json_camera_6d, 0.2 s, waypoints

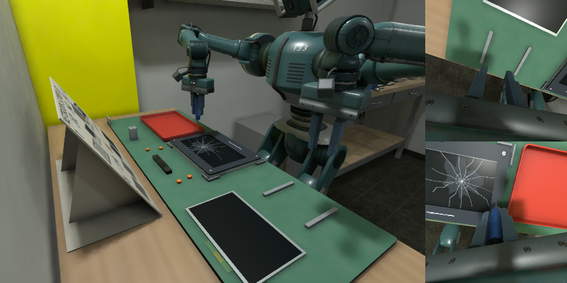R -54 -110 890, -2 91 41, -82 -25 51, 17. L 225 9 502, -2 91 41, -65 -32 69, 30. Base. Camera 392, 2 -91 -41
{"right": {"position": [-0.054, -0.110, 0.890], "rotation": [-0.568, 0.322, -0.758, -0.823, -0.247, 0.512], "gripper": 0.017}, "left": {"position": [0.225, 0.009, 0.502], "rotation": [-0.758, 0.258, -0.599, -0.652, -0.323, 0.686], "gripper": 0.030}, "base": [0.000, 0.000, 0.000]}

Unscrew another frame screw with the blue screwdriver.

{"right": {"position": [-0.015, -0.121, 0.913], "rotation": [-0.676, 0.294, -0.676, -0.737, -0.286, 0.612], "gripper": 0.000}, "left": {"position": [0.225, 0.010, 0.502], "rotation": [-0.758, 0.258, -0.599, -0.652, -0.322, 0.686], "gripper": 0.030}, "base": [0.000, 0.000, 0.000]}
